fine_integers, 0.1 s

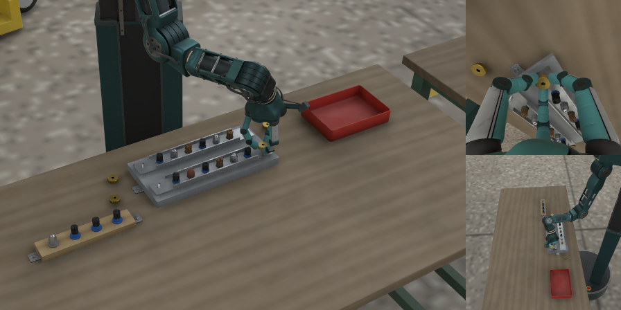R 278 305 46, 0 0 -100, 79 -61 0, 18, tips 0 -18 152, 15 9 152, -15 9 152. Base. Camera 1784 60 1229, -77 9 -63, 8 100 4
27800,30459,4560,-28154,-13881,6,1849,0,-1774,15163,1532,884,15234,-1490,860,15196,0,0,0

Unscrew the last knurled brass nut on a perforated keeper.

27742,30548,4586,-27752,-14689,-8,587,0,-1871,15162,1535,886,15235,-1492,861,15195,-5,-2,3
